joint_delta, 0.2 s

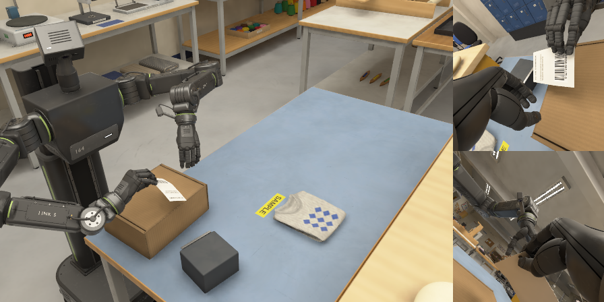R joints 97 53 -116 103 38 50 42, 477 -49 195, 11 90 -42, -7 43 90, 0, tips 13 34 104, 18 43 106, 3 43 104, -10 41 102, -23 39 92. L joints 101 44 -85 111 88 -65 32, 500 66 201, -6 -7 -100, -77 64 0, 14, tips 12 -26 104, 18 -52 106, 3 -53 105, -11 -52 102, -23 -55 91. Torso joints 617. Base. Camera 1257 -591 882, -56 63 -55, 77 64 -4

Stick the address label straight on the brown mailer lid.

R494521506561494482475500t501508497i499493497m500500500r500498499l500500500 L500500500500500500500501t500500500i500500500m500500501l500500500 B500500500
